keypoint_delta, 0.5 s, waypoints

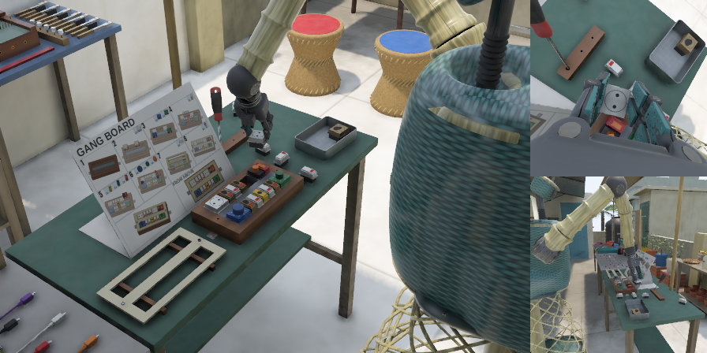R -33 967 1569, 14 88 46, 96 0 -29, 40. Base. Camera 1905, -1 59 81, 100 2 0

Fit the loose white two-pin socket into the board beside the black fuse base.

R452514394555493506523493482 B500500500
